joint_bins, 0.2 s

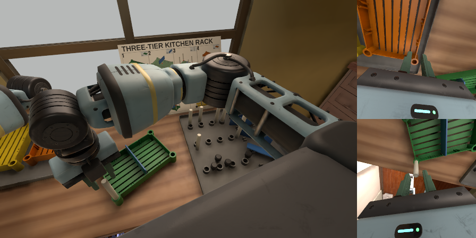R joints 99 4 -87 102 89 -93 80, 341 62 159, 0 1 -100, 30 -96 -1, 32. L joints 96 18 -96 51 -89 81 -157, 611 184 75, 0 0 -100, -18 -98 0, 24. Torso joints 504. Base. Camera 106 -33 545, 64 -29 -71, -41 -91 0

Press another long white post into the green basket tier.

133 141 131 136 134 126 117 74 128 128 128 127 128 128 128 57 128 128 128 128
